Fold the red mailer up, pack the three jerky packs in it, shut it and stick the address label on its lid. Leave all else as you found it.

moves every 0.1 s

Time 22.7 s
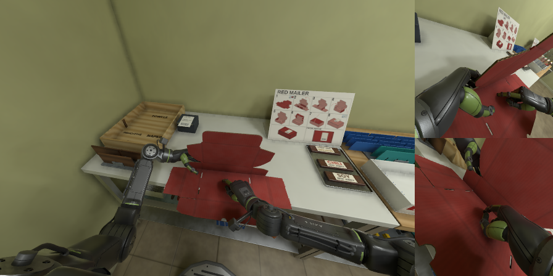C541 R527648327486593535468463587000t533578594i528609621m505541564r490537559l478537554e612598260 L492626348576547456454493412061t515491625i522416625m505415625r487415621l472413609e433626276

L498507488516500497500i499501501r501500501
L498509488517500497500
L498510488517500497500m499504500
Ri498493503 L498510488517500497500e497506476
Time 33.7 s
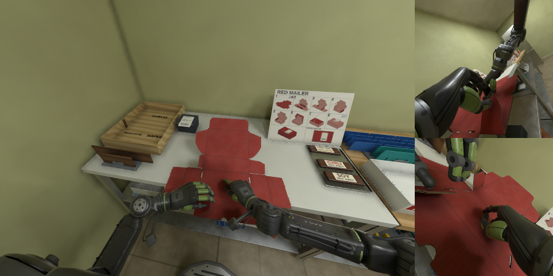C541 R528648328487593535469463587000t533578594i529610622m505541564r490537559l478537554e612598261 L500628309575564518437577486029t515475625i521431625m504431625r487430622l472428609e424629231

Ri498491503 L477487503t500501500
L474490504
L471492504
L477495503
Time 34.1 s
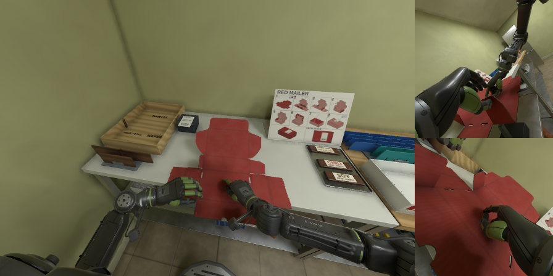C541 R528648328487593535469463587000t533578594i529610622m505541564r490537559l478537554e612598261 L488623310575564518438577486030t515476625i521431625m504431625r487430622l472428609e417627232

L489498502t500499500
Ri498492502
hold
Ri498491502
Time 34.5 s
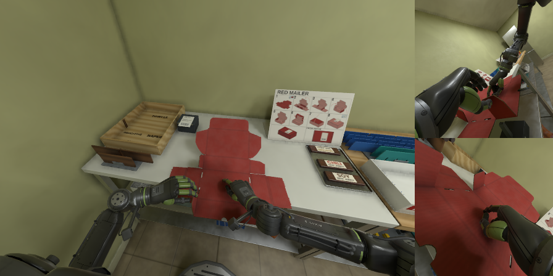C541 R528648328487593535469463587000t533578594i529610621m505541564r490537559l478537554e612598261 L485623311575564517438577486030t515475625i521431625m504431625r487430622l472428609e416626232

hold
hold
Ri498490503 L501500501
Ri498489504
hold
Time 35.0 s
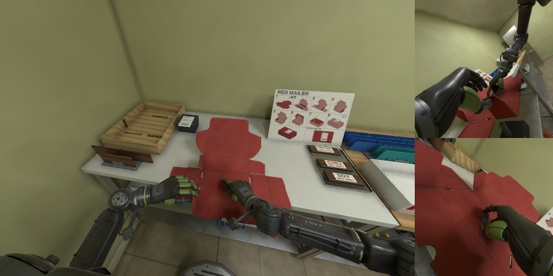C541 R528648328487593534469463587000t533578594i529610621m505541564r490537559l478537554e612598261 L486623311575564517438577486029t515475625i521431625m504431625r487430622l472428609e416626232

hold
R508491498497497498500i499490503 L498492507499502507500t500512500i500488500m500489500r500489500l500488500
R517476498497494499500 L497484514498504513500t500524500i500476500m500478500r500481500l500481499
R527467498494493500500 L496480518497504516500t500533499i500467499m500469500r500469500l499475495
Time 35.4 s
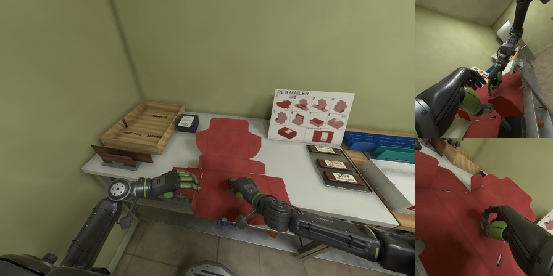C541 R532642327486594531463466586000t533578594i527601624m505541564r490537559l478537554e616593260 L484619315567573513428568487063t515492625i521413626m504414626r487415622l472413609e411625239

R535465496491493502500i501506498e531447490 L496482516497504515500t500526498i500475499m500474500r500475500l500482494
R539465494489494503500i501509498 L498488509498502509500r500484499l501489495
R541467493488495503500i501508498 Ll501495498
R539470493488496503500
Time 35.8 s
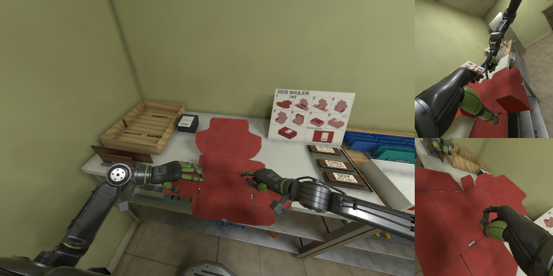C541 R549628324481597514457478588000t533578594i529609622m505541564r490537559l478537554e628571253 L483615318558581509420559487096t515512623i521396625m504394626r487394622l473397603e405621252

R537473494488497503500 L499499498l499498499
R535475496488497503500
R526481497492498503500
R512490498496499502500
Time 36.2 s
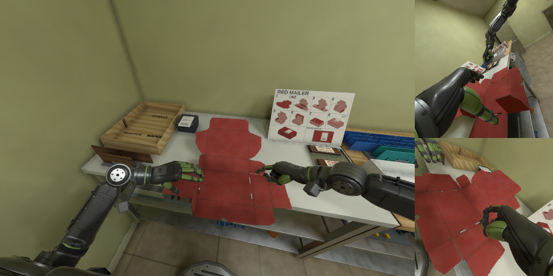C541 R562619322476597501455489589000t533578594i529610622m505541564r490537559l478537554e632558245 L483615318558581510420559487096t515512623i521396625m504394626r487394622l472396602e405621252

hold
hold
hold
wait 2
R499499498 L499498498
